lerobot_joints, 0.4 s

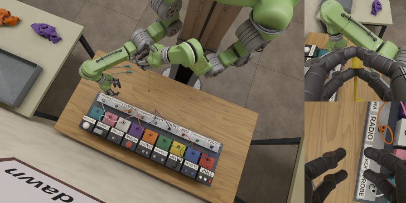R joints 33 -15 87 28 78 -150 24, 432 -348 215, -6 34 -94, 98 18 0, 24, tips 18 -20 147, 18 20 147, -18 20 147, -18 -20 147. L joints -41 -8 88 72 85 -135 121, 342 -214 553, 7 -78 -62, -100 -9 0, 0, tips 18 5 145, 18 -4 145, -18 -7 147, -18 10 147. Torso joints 828. Base. Camera 651 -8 1237, -23 -10 -97, -40 92 0
{"right_j1.pos": 32.6, "right_j2.pos": -14.8, "right_j3.pos": 86.7, "right_j4.pos": 28.4, "right_j5.pos": 77.6, "right_j6.pos": -149.8, "right_j7.pos": 23.6, "right_grip.pos": 19, "right_thumb_x.pos": 18.4, "right_thumb_y.pos": -19.8, "right_thumb_z.pos": 146.9, "right_index_x.pos": 18.4, "right_index_y.pos": 20.2, "right_index_z.pos": 147.0, "right_middle_x.pos": -18.4, "right_middle_y.pos": 20.1, "right_middle_z.pos": 146.7, "right_ring_x.pos": -18.4, "right_ring_y.pos": -20.2, "right_ring_z.pos": 146.7, "left_j1.pos": -41.3, "left_j2.pos": -8.0, "left_j3.pos": 88.4, "left_j4.pos": 71.9, "left_j5.pos": 84.8, "left_j6.pos": -134.8, "left_j7.pos": 120.8, "left_grip.pos": 0, "left_thumb_x.pos": 18.4, "left_thumb_y.pos": 5.2, "left_thumb_z.pos": 145.5, "left_index_x.pos": 18.4, "left_index_y.pos": -4.1, "left_index_z.pos": 145.4, "left_middle_x.pos": -18.4, "left_middle_y.pos": -7.5, "left_middle_z.pos": 146.6, "left_ring_x.pos": -18.4, "left_ring_y.pos": 10.2, "left_ring_z.pos": 146.8, "t1.pos": 828.0, "forward.pos": 0.0, "left.pos": 0.0, "turn_left.pos": 0.0}

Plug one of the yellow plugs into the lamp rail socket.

{"right_j1.pos": 32.6, "right_j2.pos": -14.8, "right_j3.pos": 86.7, "right_j4.pos": 28.4, "right_j5.pos": 77.6, "right_j6.pos": -149.8, "right_j7.pos": 23.6, "right_grip.pos": 19, "right_thumb_x.pos": 18.4, "right_thumb_y.pos": -20.2, "right_thumb_z.pos": 146.8, "right_index_x.pos": 18.4, "right_index_y.pos": 20.3, "right_index_z.pos": 147.0, "right_middle_x.pos": -18.4, "right_middle_y.pos": 20.2, "right_middle_z.pos": 146.7, "right_ring_x.pos": -18.4, "right_ring_y.pos": -20.1, "right_ring_z.pos": 146.7, "left_j1.pos": -41.3, "left_j2.pos": -8.1, "left_j3.pos": 88.4, "left_j4.pos": 71.9, "left_j5.pos": 84.8, "left_j6.pos": -134.9, "left_j7.pos": 120.8, "left_grip.pos": 0, "left_thumb_x.pos": 18.4, "left_thumb_y.pos": -19.2, "left_thumb_z.pos": 130.1, "left_index_x.pos": 18.4, "left_index_y.pos": 30.3, "left_index_z.pos": 120.0, "left_middle_x.pos": -18.4, "left_middle_y.pos": 30.0, "left_middle_z.pos": 120.1, "left_ring_x.pos": -18.4, "left_ring_y.pos": -27.3, "left_ring_z.pos": 121.3, "t1.pos": 828.0, "forward.pos": 0.1, "left.pos": 0.0, "turn_left.pos": 0.0}
